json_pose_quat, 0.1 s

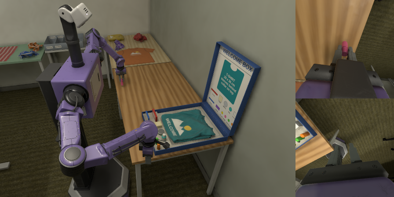R 430 -334 202, 0 0 -100, -10 -99 0, 30. L 177 651 79, 0 0 -100, -97 -24 0, 21. Base. Camera 428 -966 1056, 0 80 -59, 100 0 0
{"right": {"position": [0.430, -0.334, 0.202], "rotation": [0.002, 0.999, -0.051, 0.001], "gripper": 0.030}, "left": {"position": [0.177, 0.651, 0.079], "rotation": [0.002, -0.786, 0.618, 0.001], "gripper": 0.021}, "base": [0.000, 0.000, 0.000]}

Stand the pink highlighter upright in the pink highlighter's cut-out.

{"right": {"position": [0.430, -0.335, 0.202]}, "left": {"position": [0.177, 0.651, 0.106], "rotation": [0.002, -0.786, 0.618, 0.000], "gripper": 0.018}}
